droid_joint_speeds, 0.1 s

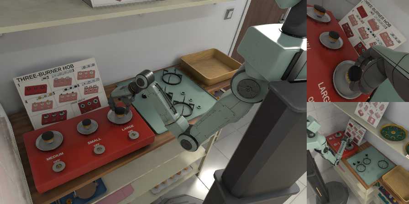R joints -42 14 118 6 -95 -7, 449 385 126, 0 0 -100, 62 78 0, 52, tips 19 20 148, 31 91 150, 8 91 150, -13 51 67. Torso joints 679. Base. Camera -385 467 909, 72 -23 -65, -22 -97 9

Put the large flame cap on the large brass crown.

[0.00, 0.00, 0.00, 0.00, 0.00, 0.00, 0.67, -0.012, -0.114, 0.016, 0.002, 0.063, 0.010, 0.001, 0.055, 0.013, 0.000, 0.000, 0.000, 0.000, 0.000, 0.000, 0.00]
